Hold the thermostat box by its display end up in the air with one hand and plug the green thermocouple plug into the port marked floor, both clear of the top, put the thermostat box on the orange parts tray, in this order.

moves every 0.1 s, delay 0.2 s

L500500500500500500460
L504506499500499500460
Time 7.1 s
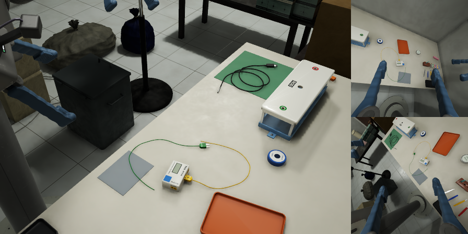C543 R450600376538578550536537414124e376616327 L479592442541565436438469428124e462595553

L511516498500496501460
L520530496500493503460
L528541494501490504460
L532549493501488504460
L534553492502487503460
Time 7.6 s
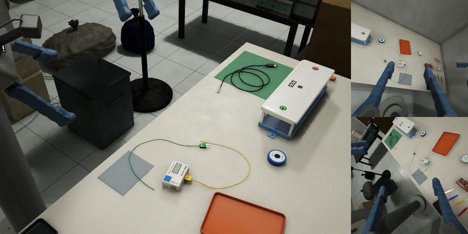C543 R450600376538578550536537414124e376616327 L486603440544567440446467423083e463601551

L533555493503487504460e504505495
L533556493503487504482e509514488
L532556493504487503500
L531558492505487503500
L529558492506487503500
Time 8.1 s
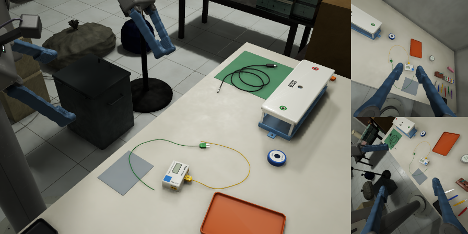C543 R450600376538578550536537414124e376616327 L499625437549572451462468413031e465607547

L528559492506487503500
L524554493507488502500e512520474
L519546494507490501500e514496480
L516538495506491500500e517477485
L514535496506492500500e517469485
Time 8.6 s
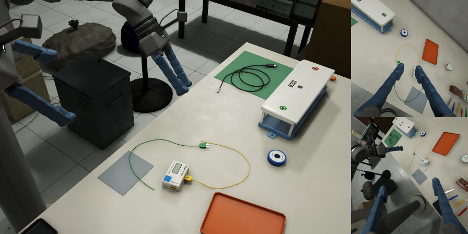C543 R450600376538578550536537414124e376615327 L511651433554578469481476405031e471618536

L512534497505492501500e517468483
L511533498506493501500e517469480
L509532499506493501500e516472477
L509534498507493500500e517475471
L509539497509492500500e518476460
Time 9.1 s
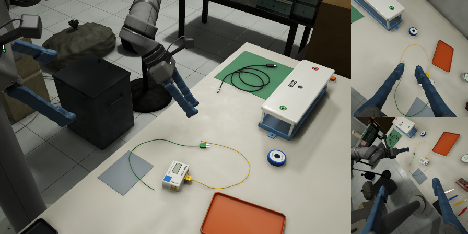C543 R450600376538578550536537414124e376615327 L517666431556581482492484402031e479605527

L509544497510491499500e519480450
L508542497511491499500e517486449
L506535498510493498500e512493454
L503522499507495499500e507497469
L501511499
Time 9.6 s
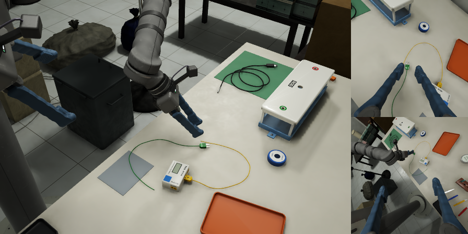C543 R450600376538578550536537414124e376615327 L520683430559581501504499400031e486597507

hold
hold
hold
L504507501500500500489
L509515502
L513523502
